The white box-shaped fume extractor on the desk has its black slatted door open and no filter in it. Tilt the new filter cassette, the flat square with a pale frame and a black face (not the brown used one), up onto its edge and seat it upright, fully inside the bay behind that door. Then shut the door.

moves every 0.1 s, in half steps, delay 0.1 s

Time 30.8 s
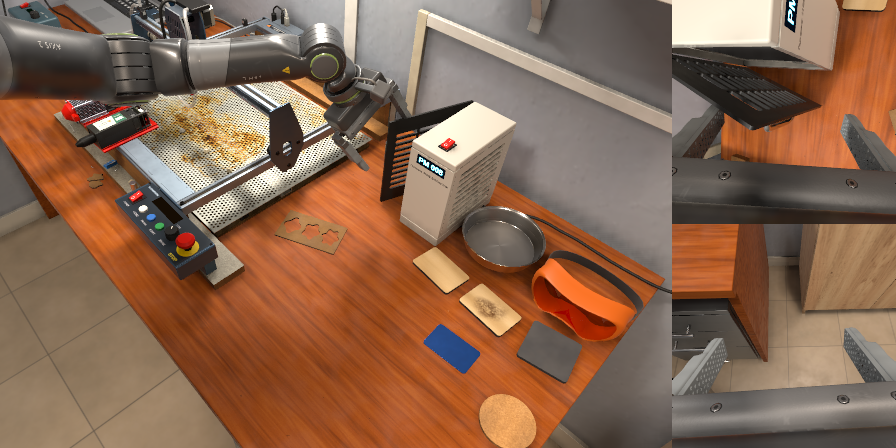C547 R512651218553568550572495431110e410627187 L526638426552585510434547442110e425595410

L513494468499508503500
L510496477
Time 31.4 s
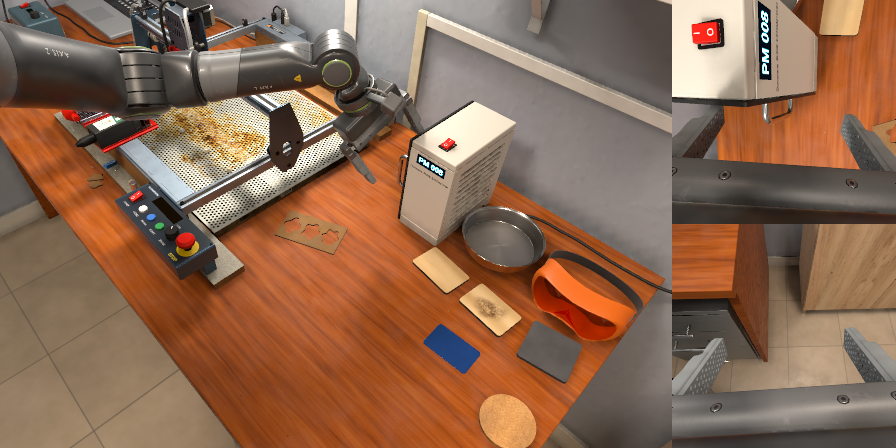C547 R511651218553568550572495431110e410627187 L529638420550586507430545445110e429597408

L494494501
L485488506
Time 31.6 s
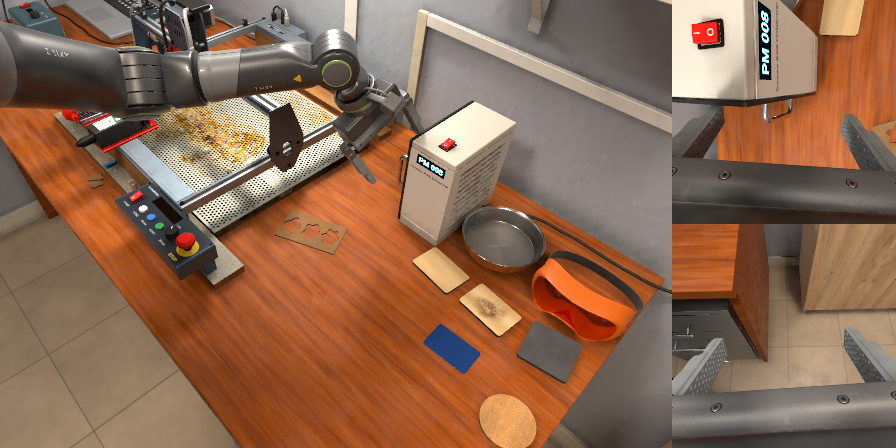C547 R511651218553568550572495431110e410627187 L529638420550586507430545445110e428597408

L472480515
L462470522
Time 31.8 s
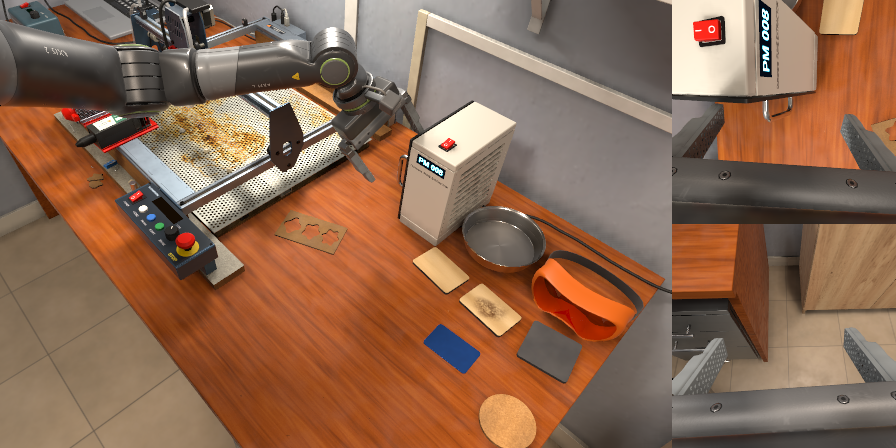C547 R512652218553568550572495431110e410627187 L527637421550586507430545445110e426595411

L457454518
L457438513
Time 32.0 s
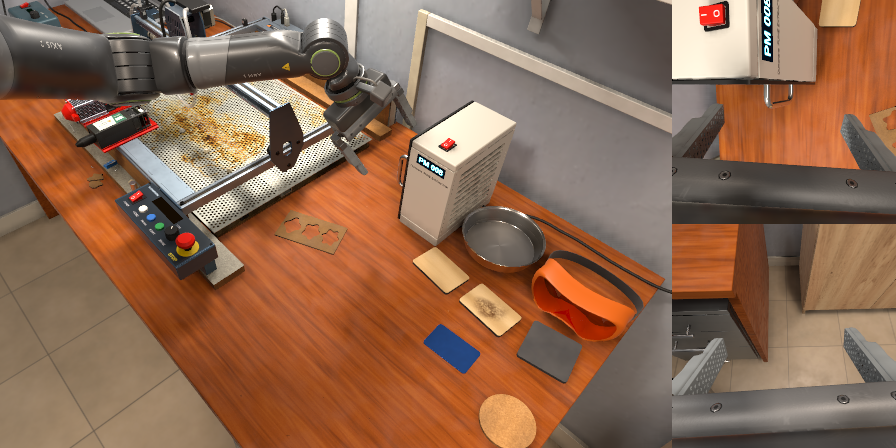C547 R512651218553568550572495431110e410627187 L523633424550586507430545445110e421590415

L458430511
L459426508
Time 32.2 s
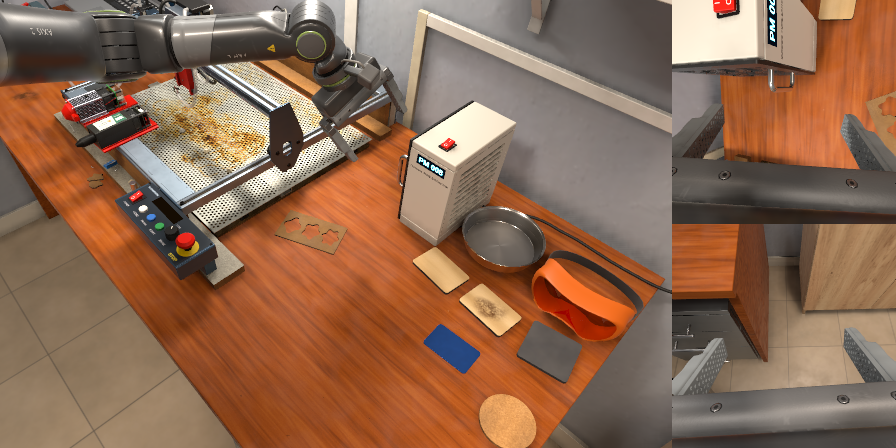C547 R511651218553568550572495431110e410627187 L518626425550586507430546445110e416581420

L463426506
L465434507
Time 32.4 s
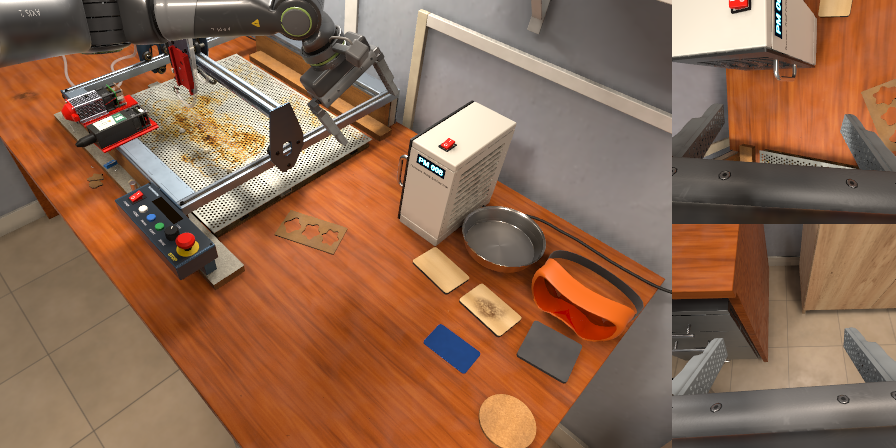C547 R511651218553568550572495431110e410627187 L513616426550586507430546445110e412571424

L473450505
L482468500
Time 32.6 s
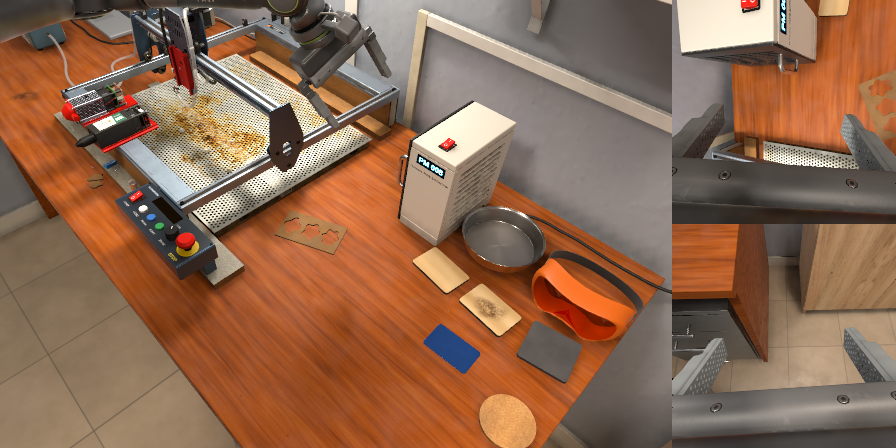C547 R511651218553568550572495431110e410627187 L511611427550586507430546445110e409561427

L490484498
hold
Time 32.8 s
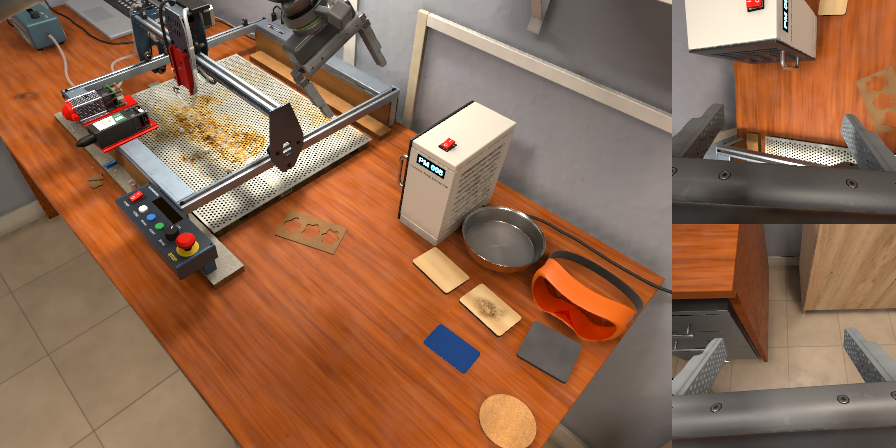C547 R511651218553568550572495431110e410627187 L509609427550586507430546445110e409557427

hold
hold
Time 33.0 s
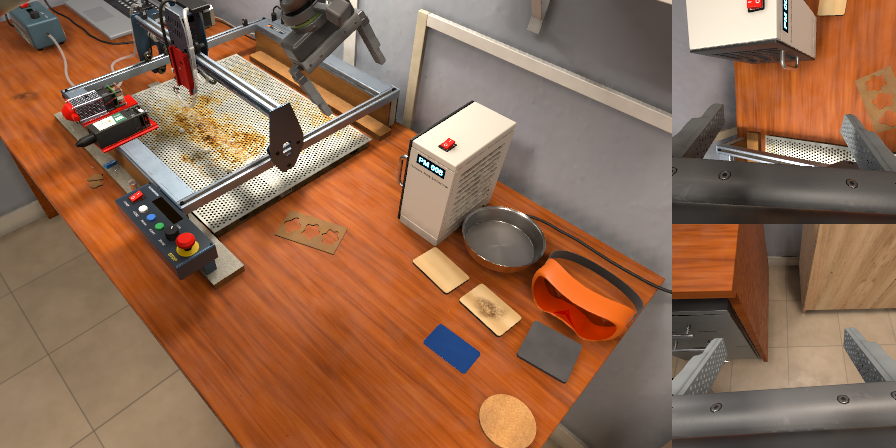C547 R512651218553568550572495431110e410627187 L510609427550586507430545445110e409557427

hold
L497498499
L496498500
hold
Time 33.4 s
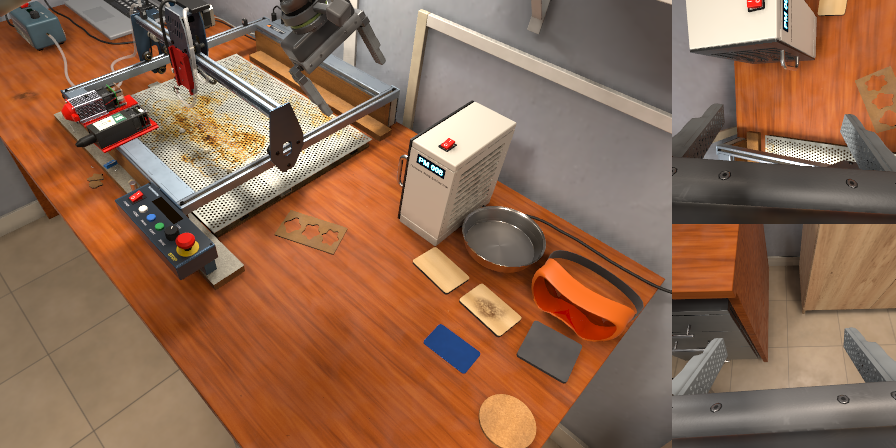C547 R512651218553568550572495431110e410627187 L509609427550586507430545445110e409557427

hold
hold
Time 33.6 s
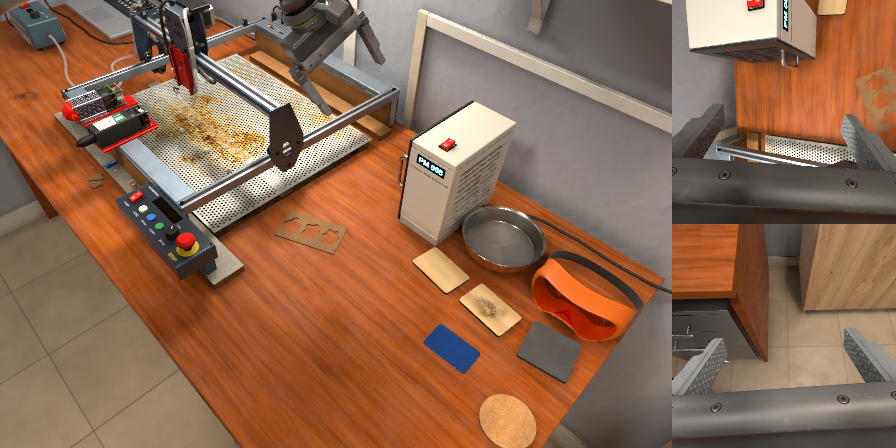C547 R512651218553568550572495431110e410627187 L509609427550586507430545445110e408557427

hold
hold
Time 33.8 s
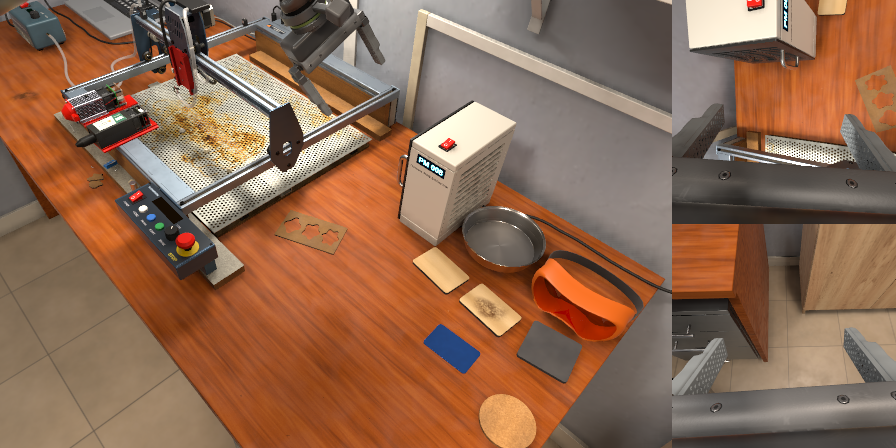C547 R512651218553568550572495431110e410627187 L509609427550586507430545445110e408557427

hold
hold
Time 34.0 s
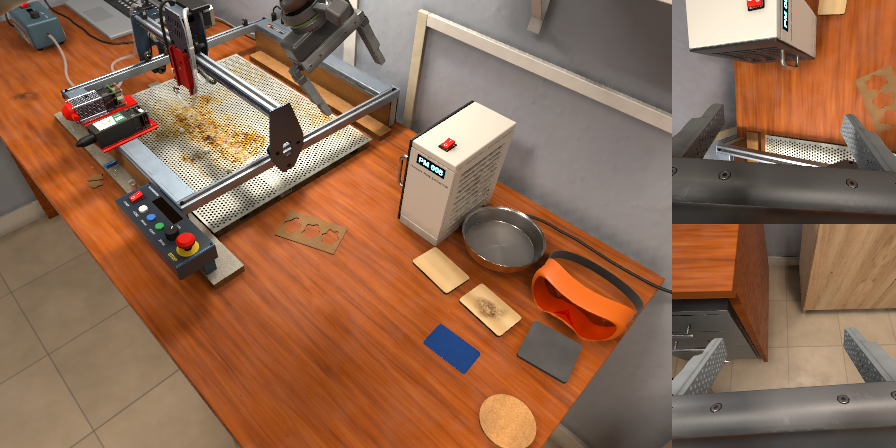C547 R512651218553568550572495431110e410627187 L509609427550586507430545445110e408557427

hold
hold
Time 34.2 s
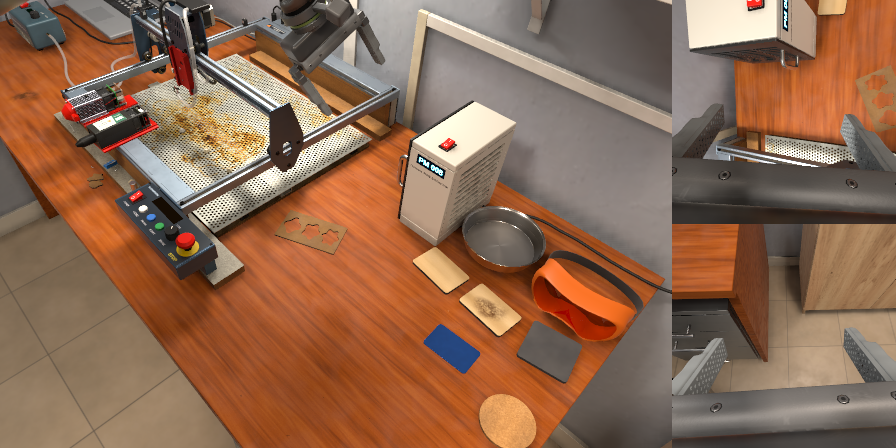C547 R512651218553568550572495431110e410627187 L509609427550586507430545445110e408557427

done
